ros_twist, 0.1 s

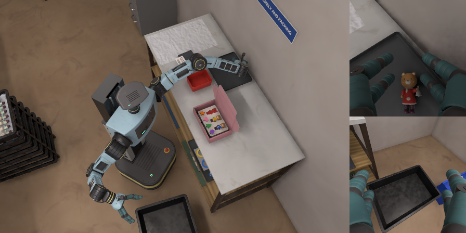R 318 -444 936, 84 13 -53, 27 -94 20, 112, tips 19 -66 131, 19 66 131, -19 66 131, -19 -66 131. L 391 761 862, -32 70 -64, 94 30 -15, 42, tips 19 29 131, 19 -29 131, -19 -29 131, -19 29 131. Base. Camera 668 -530 2519, -25 38 -89, 87 49 -3

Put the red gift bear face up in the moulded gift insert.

right_twist: {linear: {x: 0.000, y: 0.000, z: 0.000}, angular: {x: 0.00, y: 0.00, z: 0.00}}
right_gripper: {position: 0.112}
right_thumb: {thumb_x: 0.000, thumb_y: 0.000, thumb_z: 0.000}
right_index: {index_x: 0.000, index_y: 0.000, index_z: 0.000}
right_middle: {middle_x: 0.000, middle_y: 0.000, middle_z: 0.000}
right_ring: {ring_x: 0.000, ring_y: 0.000, ring_z: 0.000}
left_twist: {linear: {x: -0.002, y: 0.000, z: -0.032}, angular: {x: 0.00, y: -0.04, z: 0.01}}
left_gripper: {position: 0.043}
left_thumb: {thumb_x: 0.000, thumb_y: 0.000, thumb_z: 0.000}
left_index: {index_x: 0.000, index_y: 0.000, index_z: 0.000}
left_middle: {middle_x: 0.000, middle_y: 0.000, middle_z: 0.000}
left_ring: {ring_x: 0.000, ring_y: 0.000, ring_z: 0.000}
cmd_vel: {linear: {x: 0.000, y: 0.000}, angular: {z: 0.00}}
